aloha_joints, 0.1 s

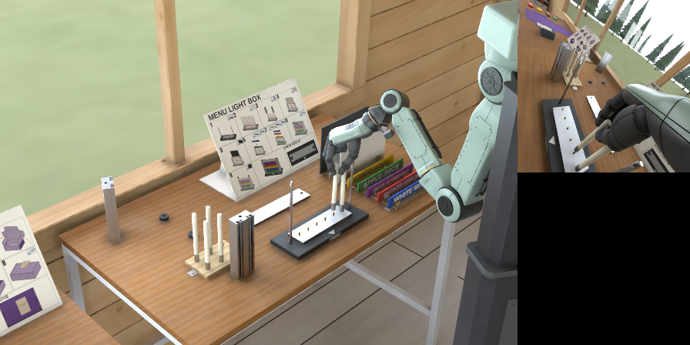R joints -17 8 118 37 -97 -40, 469 269 197, -1 13 -99, 30 95 12, 0, tips 19 48 148, 31 70 150, 8 63 149, -13 52 67. Torso joints 775. Base. Camera -1341 904 1344, 84 -18 -52, -21 -98 -1
[-0.300, 0.132, 2.060, 0.645, -1.694, -0.704, 0.00, 0.019, 0.048, 0.148, 0.031, 0.070, 0.150, 0.008, 0.063, 0.149, -0.013, 0.052, 0.067, 0.775, 0.000, 0.000, 0.000]

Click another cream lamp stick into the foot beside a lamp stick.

[-0.300, 0.127, 2.049, 0.645, -1.682, -0.711, 0.00, 0.021, 0.052, 0.147, 0.029, 0.063, 0.148, 0.009, 0.066, 0.150, -0.013, 0.052, 0.067, 0.775, 0.000, 0.000, 0.000]
